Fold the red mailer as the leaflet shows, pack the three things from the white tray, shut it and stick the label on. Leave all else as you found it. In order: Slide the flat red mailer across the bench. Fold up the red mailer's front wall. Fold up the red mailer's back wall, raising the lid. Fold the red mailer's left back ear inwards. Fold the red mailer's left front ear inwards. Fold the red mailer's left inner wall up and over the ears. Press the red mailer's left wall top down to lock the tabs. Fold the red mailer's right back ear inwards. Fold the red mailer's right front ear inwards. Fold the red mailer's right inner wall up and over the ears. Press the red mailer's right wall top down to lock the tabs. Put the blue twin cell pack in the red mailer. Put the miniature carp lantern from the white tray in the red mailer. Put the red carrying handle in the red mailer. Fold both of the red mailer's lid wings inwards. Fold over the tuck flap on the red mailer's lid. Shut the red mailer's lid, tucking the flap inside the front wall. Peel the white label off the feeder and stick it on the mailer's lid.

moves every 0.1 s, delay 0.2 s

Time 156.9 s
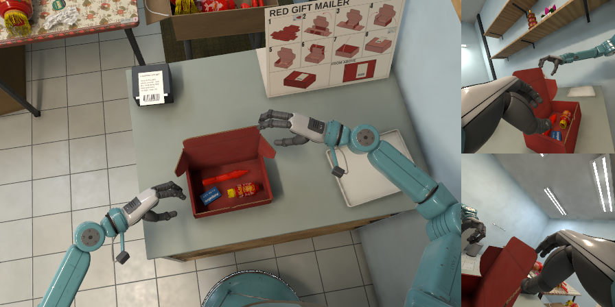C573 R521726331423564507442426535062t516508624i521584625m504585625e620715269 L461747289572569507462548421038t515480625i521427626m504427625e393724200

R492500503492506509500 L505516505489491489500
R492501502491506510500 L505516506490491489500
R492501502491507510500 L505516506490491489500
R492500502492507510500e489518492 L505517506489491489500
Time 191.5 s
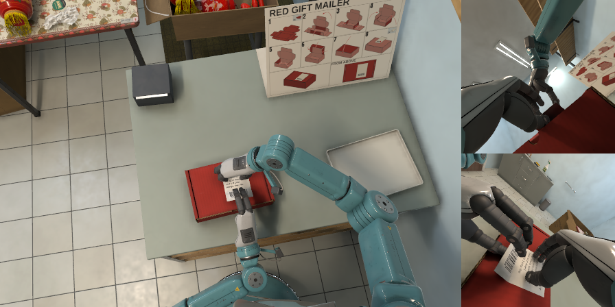C573 R498769313499600501400499502032t515523624i521570625m504570625e583737282 L503766299479542588509591459021t515472624i521435625m504436625e450769212

hold
hold
hold
Le499499504
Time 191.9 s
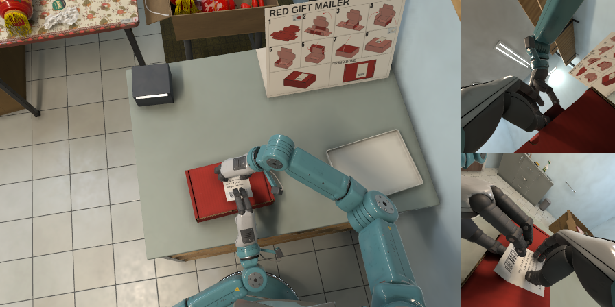C573 R499769313499600501400499502031t515524625i521570625m504570625e583737282 L503765299479542588509591459022t515473625i521435625m504436625e450769212

Le496497511
Rt498497500 Lt501501500e494496516
L501501499499500500500e495497512
L501500493495500499500e498500500
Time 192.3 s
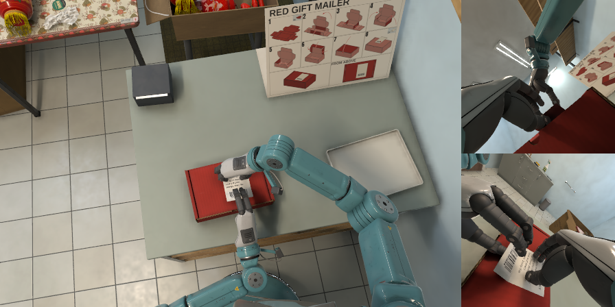C573 R499769313499600501400499502031t515524625i521570625m504570625e583737282 L503765299479542588509591459023t515473625i521435625m504436625e449768214

L501500487492500498500e500502491
L502499482491500497500t499500499e501503487
Rm499504501 L502499483492500498500e501503489
Rt496499500m499504501 L500500494t499499499
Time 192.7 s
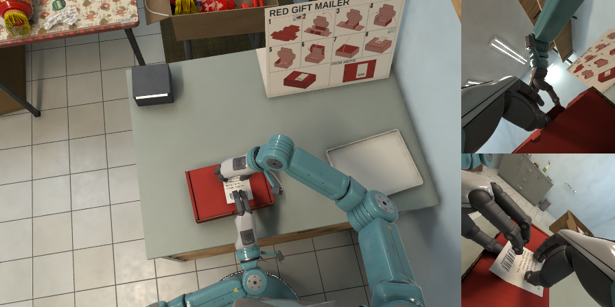C573 R498769313499600500400499501032t517523624i521570625m505569625e583737282 L503766296480549585511587452022t516473625i521435625m504436625e447768216

Rm499504501 Lt499498500
L500500501
hold
Rt498501500i500498500m500501501
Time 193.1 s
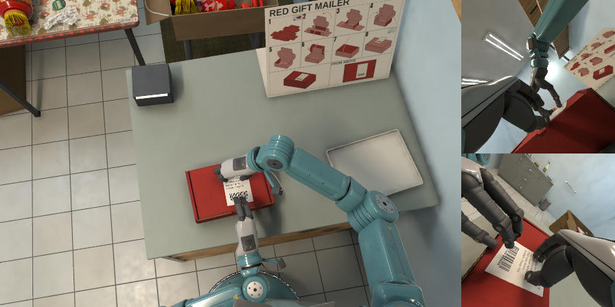C573 R499769313499600500400499501032t516523624i521570625m504570625e583737282 L503766292480554582512584448021t515472624i521435625m504436625e447768213

Rt500506499i500496499m500499500
Rt500510498i500493498m500497499 L500501502
Ri500494499
Ri500498500 L500500502
Rt499507499
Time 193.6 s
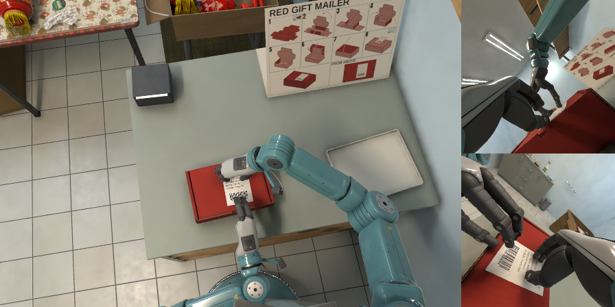C573 R499769313500600500400500501027t516525624i521565624m504569624e583737282 L503766292480554582512584448021t515471624i521435625m504436625e447768213

Rt499505500i500501501m500500501
Rt499502500i500503501m500501501 L497500501
Rt499501500i500504501 L481496503499505499500
Rt499500500m500502501 L461491506498510499500
R500508497499501500500i500504501 L451489510494511498500e436480499
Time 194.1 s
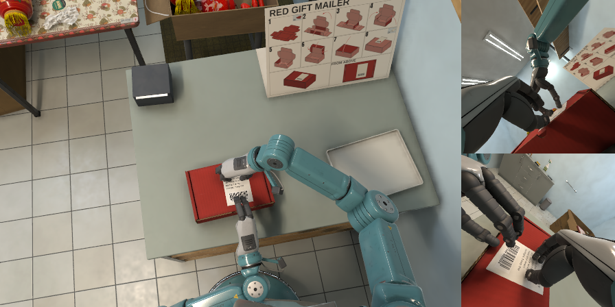C573 R499769313500600500400500501024t517526624i521564624m504567624e583737282 L503765293480553582512585448021t515471624i521435625m504436625e447768213

R501507494i500505501 L450492514489510497500e438473502
R502507490t499500501 L451493516487510497500e440467502
R502506486 L451494516487510497500e441461501
R504506483 L451494516487510497500e444453500
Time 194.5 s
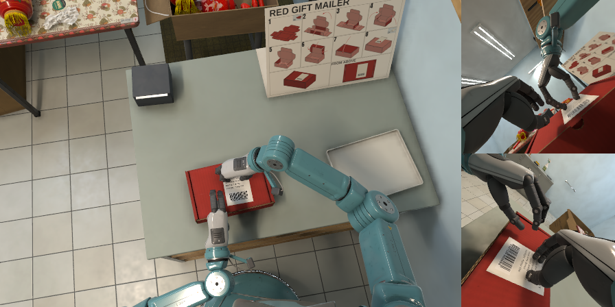C573 R499769313500600500400500502026t514526624i521565625m504568624e584737281 L484762297494562579506579439021t515471624i521435625m504436625e422760212

R505507482t503498500 L451495517486510496500
R506507481499501500500 L452495517486510496500
R506506480 L454495515487509497500
R506506480 L469496510491506498500
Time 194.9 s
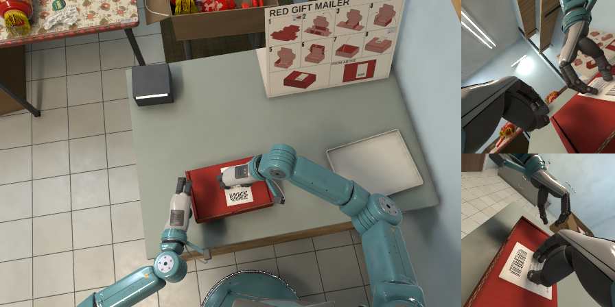C573 R500769307499600500400499502027t512527624i521569625m504569625e587739279 L464760303508576565498565424021t515471624i521435625m504436625e398741212

R506506482 L488498504
R503505496
R499505511
R496504521500500499500
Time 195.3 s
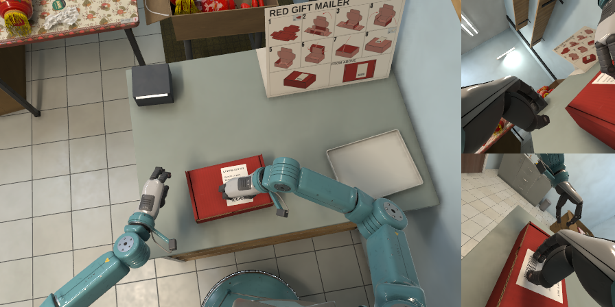C573 R502769299499600500400499503028t514526624i521569625m504569625e591741277 L451758307516583553493555417021t515471624i521435625m504436625e389726211

R495504525
R495504525
R496504524
R496504525
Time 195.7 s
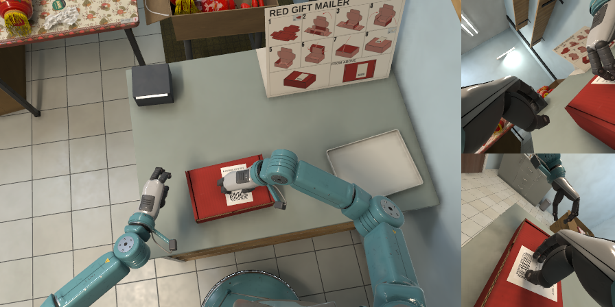C573 R500769306499600500400499503028t517525624i521568625m504568625e587739279 L451758307516583553493555417021t515471624i521435625m504436625e389726211

R496504524
R498504516
hold
hold
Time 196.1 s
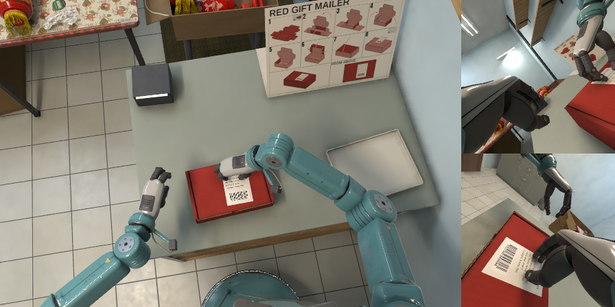C573 R498769315499600500400499503028t517525624i521568625m504568625e582736282 L451758307516583553493555417021t515471624i521435625m504436625e389726211

hold
R505493502500501500500t498498501i500503501m500503501 Lt500505500i500495500m500495500
R512482501501502502500t498493501i500508501m500508501 Lt500511500i500489500m500489500
R527478499501506506500t499487500i500513500m500514500 Lt500515500i500485500m500485500
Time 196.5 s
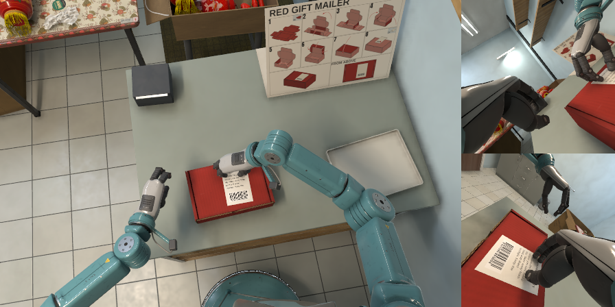C573 R498769317499600500400499503029t516525624i521569625m504569625e581736282 L451758307516583553493555417021t515471624i521435625m504435625e389726211

R543483496501509509500t500486500i500514500m500514500 Lt500513500i500487500m500487500
R550486496502511510500 Lm500492500
R551487495502511511500
R551487495502511511500
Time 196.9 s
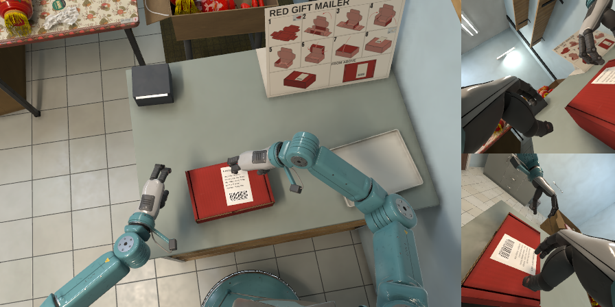C573 R511760316489599503401489513057t515511624i521583626m504583625e594737279 L451758307516583553493555417052t515487625i521419625m504419625e389726211

R551488496502511511500
R550488496501510511500
R546489496501509510500
R529493497501506506500
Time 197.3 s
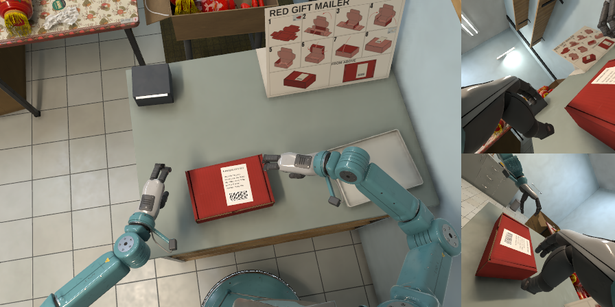C573 R533755314474596509408472529062t515508625i521585626m504585625e619737264 L451758307516583553493555417056t515489624i521417625m504417625e389726211

hold
R500500501
hold
hold
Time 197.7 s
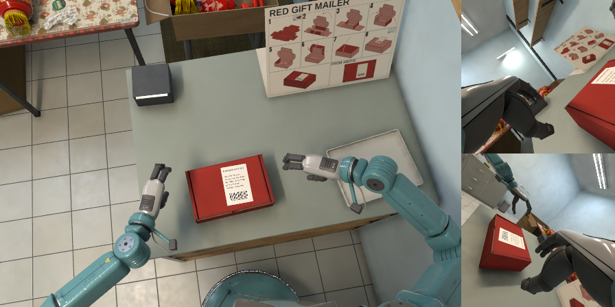C573 R543752313467594513413465534062t515508625i521585626m504585625e631732253 L451759307516583553493555417056t515489624i521417625m504417625e389726211

hold
L500500499
hold
L500499499
hold
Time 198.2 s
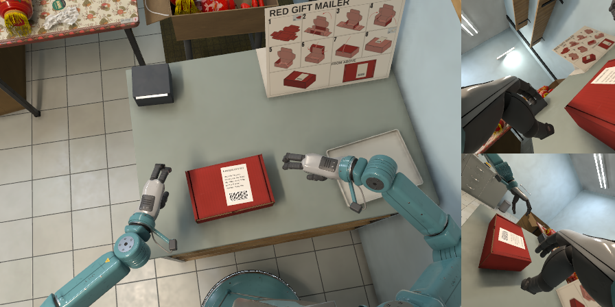C573 R543752313468594512413465534062t515508625i521585626m504585625e631732254 L451758307516583553493555417056t515489624i521417625m504417625e389726211

L500500500
hold
hold
hold
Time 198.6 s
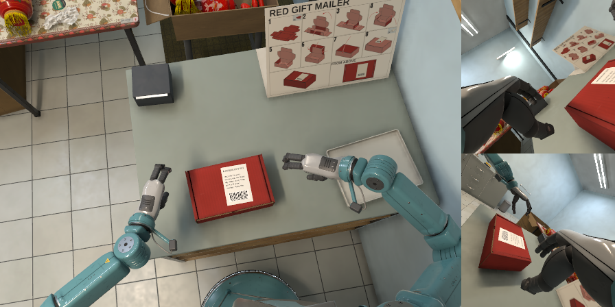C573 R543752313468594512413465534062t515508625i521585626m504585625e631732254 L451758307516583553493555417056t515489624i521417625m504417625e389726210

hold
hold
hold
hold
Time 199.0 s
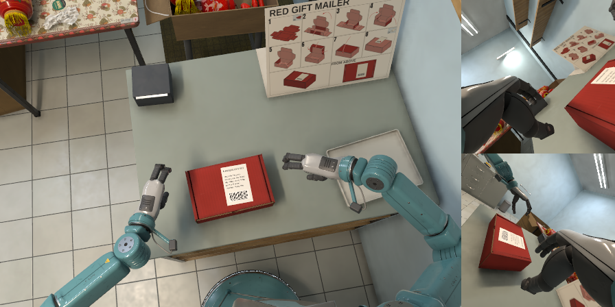C573 R543752313468594512413465534062t515508625i521585626m504585625e631732254 L451758307516583553493555417056t515489624i521417625m504417625e389726210

done
